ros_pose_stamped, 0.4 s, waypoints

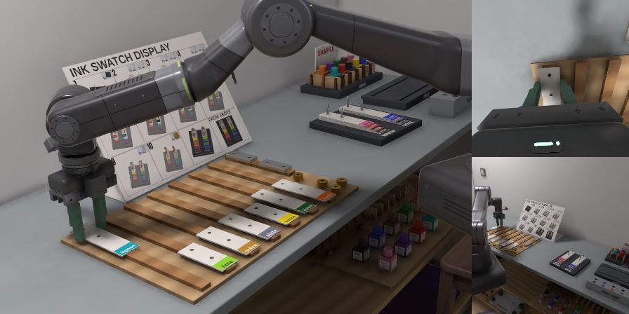R 408 675 27, 0 0 -100, 38 -93 0, 39. Base. Camera -626 911 566, 82 -43 -37, -48 -88 -4
pose: {position: {x: 0.4078, y: 0.6754, z: 0.0271}, orientation: {x: 0.981, y: 0.194, z: 0.001, w: 0.001}}
gripper: {position: 0.0388}
base: {forward: 0.0000, left: 0.0000, turn_left: 0.000}

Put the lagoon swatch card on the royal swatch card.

pose: {position: {x: 0.4096, y: 0.6692, z: 0.0650}, orientation: {x: 0.981, y: 0.193, z: 0.001, w: 0.001}}
gripper: {position: 0.0288}
